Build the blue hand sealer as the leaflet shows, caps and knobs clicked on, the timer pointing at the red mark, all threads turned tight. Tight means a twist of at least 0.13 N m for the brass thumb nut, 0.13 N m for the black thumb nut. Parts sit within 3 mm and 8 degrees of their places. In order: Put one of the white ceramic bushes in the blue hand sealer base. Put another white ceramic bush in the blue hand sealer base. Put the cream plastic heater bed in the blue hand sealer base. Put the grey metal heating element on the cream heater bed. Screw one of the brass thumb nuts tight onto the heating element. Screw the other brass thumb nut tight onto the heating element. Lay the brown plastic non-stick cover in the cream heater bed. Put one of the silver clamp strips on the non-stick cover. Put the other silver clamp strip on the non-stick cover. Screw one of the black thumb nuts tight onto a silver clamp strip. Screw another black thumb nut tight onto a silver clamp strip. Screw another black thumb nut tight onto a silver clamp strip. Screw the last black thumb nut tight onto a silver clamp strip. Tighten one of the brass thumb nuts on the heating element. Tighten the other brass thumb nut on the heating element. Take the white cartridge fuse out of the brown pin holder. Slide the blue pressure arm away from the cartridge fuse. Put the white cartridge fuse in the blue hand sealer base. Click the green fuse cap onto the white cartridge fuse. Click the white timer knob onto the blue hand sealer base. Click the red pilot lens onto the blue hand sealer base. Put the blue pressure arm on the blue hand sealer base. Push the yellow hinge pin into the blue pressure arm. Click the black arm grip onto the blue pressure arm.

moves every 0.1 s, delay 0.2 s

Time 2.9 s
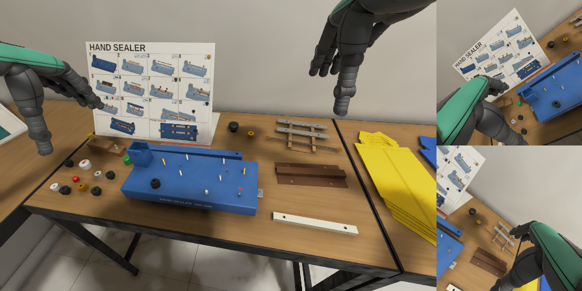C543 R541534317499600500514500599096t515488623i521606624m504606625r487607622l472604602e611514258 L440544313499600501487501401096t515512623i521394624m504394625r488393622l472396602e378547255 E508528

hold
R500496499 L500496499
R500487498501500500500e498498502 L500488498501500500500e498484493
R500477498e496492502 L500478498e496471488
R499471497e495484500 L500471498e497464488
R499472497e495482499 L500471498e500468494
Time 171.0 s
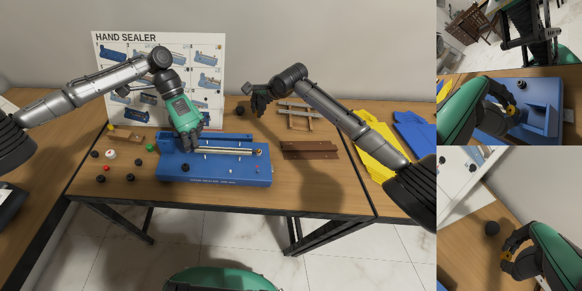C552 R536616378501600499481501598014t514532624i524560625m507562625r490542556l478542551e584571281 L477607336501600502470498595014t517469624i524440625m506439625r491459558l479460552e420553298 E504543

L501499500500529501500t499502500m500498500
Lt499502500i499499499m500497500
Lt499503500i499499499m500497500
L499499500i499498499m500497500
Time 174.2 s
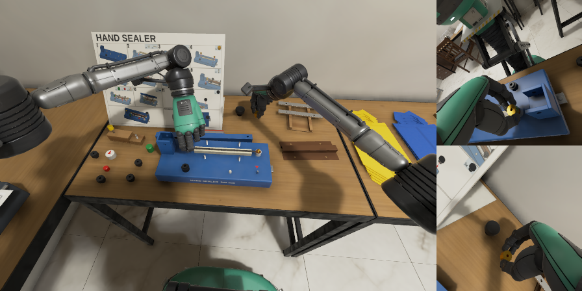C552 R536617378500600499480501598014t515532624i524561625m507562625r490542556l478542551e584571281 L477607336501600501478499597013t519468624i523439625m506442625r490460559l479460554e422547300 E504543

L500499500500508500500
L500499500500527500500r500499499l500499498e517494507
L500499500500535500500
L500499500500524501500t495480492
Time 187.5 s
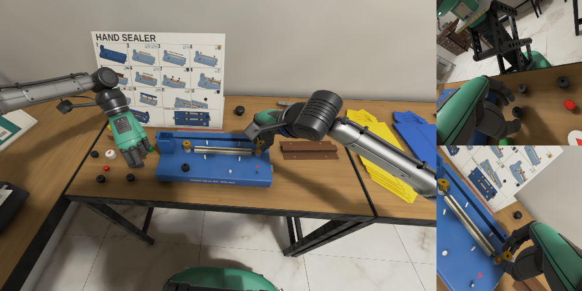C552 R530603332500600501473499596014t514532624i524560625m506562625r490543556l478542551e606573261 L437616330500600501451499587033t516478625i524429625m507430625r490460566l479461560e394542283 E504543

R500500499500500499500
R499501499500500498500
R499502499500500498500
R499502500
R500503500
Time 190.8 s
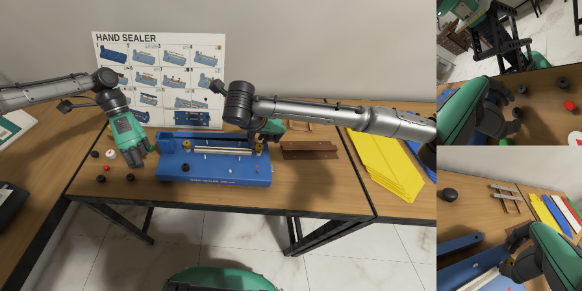C552 R528606337500600500583499556019t515529624i524563625m506564625r490543555l478542551e585549290 L437616331500600501451499587033t516478625i524429625m507430625r490460566l479461560e394542283 E504543

R501499476t500499501i500501501l501497503e506486500
R512501475l501498503e514486496
R517501479t500499500i500501500m498487497r500500502e518485494
R519501489i497494498m499488496l500500502e517489493
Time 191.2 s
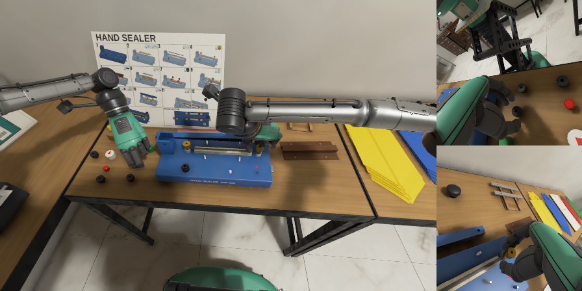C552 R528605330500600502583499556026t515530625i526570627m507573628r490541559l479539554e586543290 L437616330500600501451499587033t516478625i524429625m507430625r490460566l479461560e394542283 E504543

R517500502i497490498m500497499r500500502
R509500516m500501500r500500502
R499500523i500499500m500502501r500499503l500500502
R488500522i500501500r500499503
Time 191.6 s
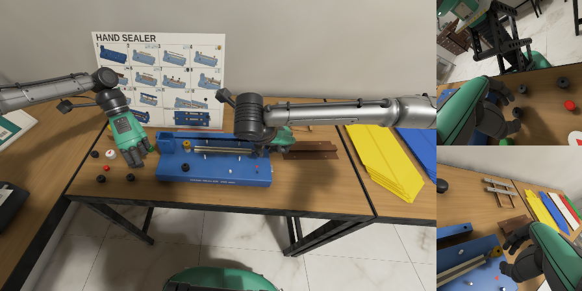C552 R534606330500600501583499556018t515529624i523563625m506562625r490541562l478539556e591540289 L437616331500600501451499587033t516478625i524429625m507430625r490460566l479461560e394542283 E504543

R481499518t506503500m500501500r500500502
R479500508t511508500i500501500m500501500r500500501l501500501
R483501496t507508499
R492500483t501502500r500500501l500500501e497498501
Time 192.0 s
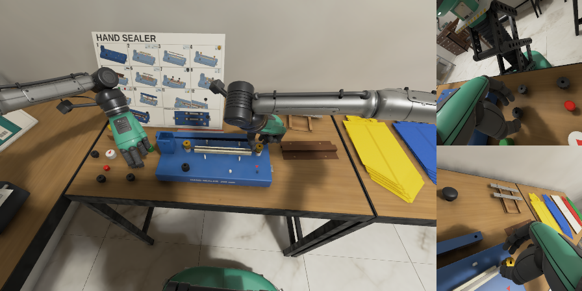C552 R528606336500600500583500556021t515528625i523564625m506564625r490540565l478539558e584541292 L437616330500600501451499587033t516478625i524429625m507430625r490460566l479461560e395542283 E504543

R501499476t499500500l500500501e505491499
R511500475t498499500e513487496
R517501479m498487497e518491493
R520501489m499487496e518495491
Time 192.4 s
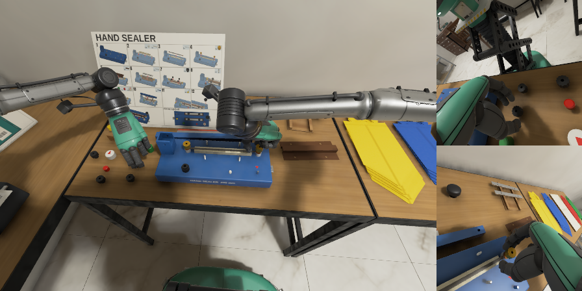C552 R528605330500600502583499556027t516530624i525570626m507573628r490540565l479539559e585538291 L437616330500600501451499587033t516478625i524429625m507430625r490460566l479461560e394542283 E504543

R517500502i498490498m500496499e513497493
R509500516m500501500e502498499
R499501523i500499500m500503501
R489500522i500501501
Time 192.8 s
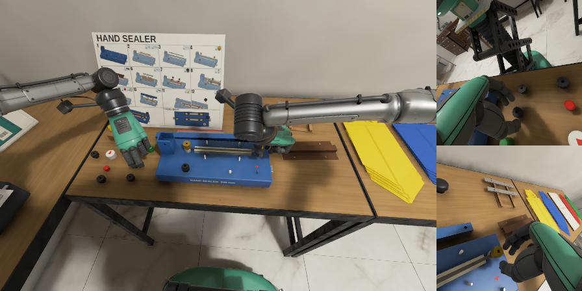C552 R534606331500600501583499556018t515530624i523563625m506562625r490540565l479539559e590537290 L437616331500600501451499587033t516478625i524429625m507430625r490460566l479461560e394542284 E504543

R481499518
R479499508t511508500
R483500495t507508499
R492500483t501502500
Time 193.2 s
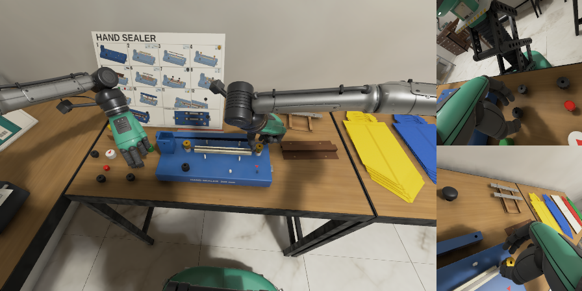C552 R528606336500600500583500556021t515528625i524564626m506564625r490540565l479539559e584537292 L437616330500600501451499587033t516478625i524429625m507430625r490460566l479461560e395542283 E504543

R502500476t499500500r500500501e506499497
R511501475t498499500m500494498e514497494
R517500479m499487497
R519501489i498493498m499488496
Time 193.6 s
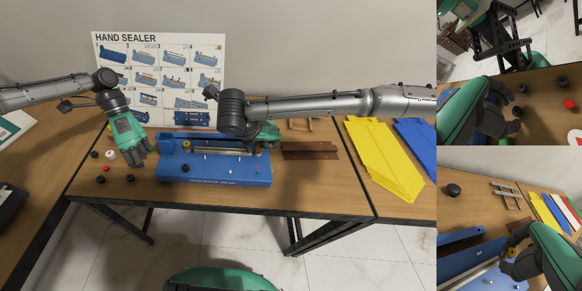C552 R528606330500600502583499556026t516530624i526570627m507573627r490540566l479539559e585537291 L437616330500600501451499587033t516478625i524429625m507430625r490460566l479461560e394542283 E504543

R517500502i498490497m500497499
R509499516i499495498m500501500
R500500523i500499500m500503501
R488500522i500501501m500502501
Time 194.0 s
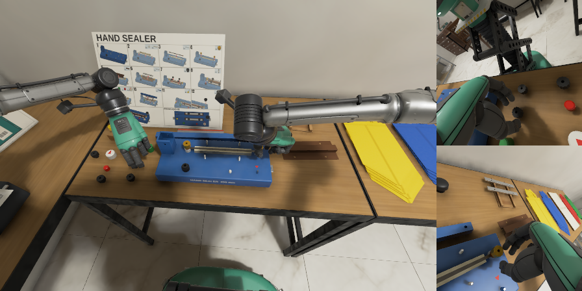C552 R534606332500600500583500556019t513528624i523563624m506563624r490540566l479539559e590537289 L437616331500600501451499587033t516478625i524429625m507430625r490460566l479461560e394542283 E504543

R481500518
R479500509t511507500i500501500
R483500496t507507499e486499506
R492500482t501502500
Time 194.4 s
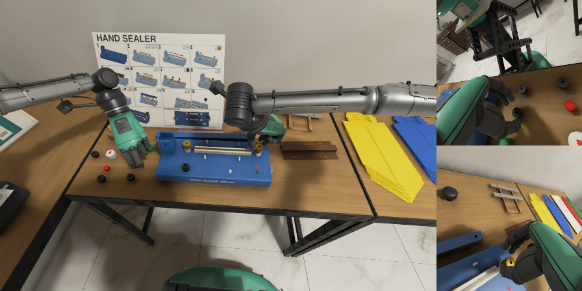C552 R528606337500600500583500556021t515528625i523564625m506564625r490540566l479539559e584538292 L437616331500600501451499587033t516478625i524429625m507430625r490460566l479461560e395542283 E504543

R502499476t499500500
R511500475t498499500
R516501480m498487496
R510502495i498493499m499488496
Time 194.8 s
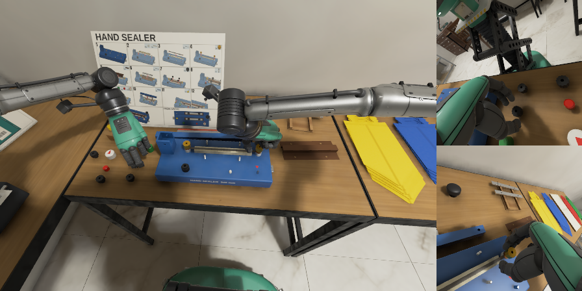C552 R528606330500600502583499556027t516530624i526570626m507573628r490540566l479539559e585537291 L437616330500600501451499587033t516478625i524429625m507430625r490460566l479461560e394542283 E504543

R501502511i498490498m500497499
R497501514i499491499m500501501
Ri499493499m500502501
R499500501m500502501
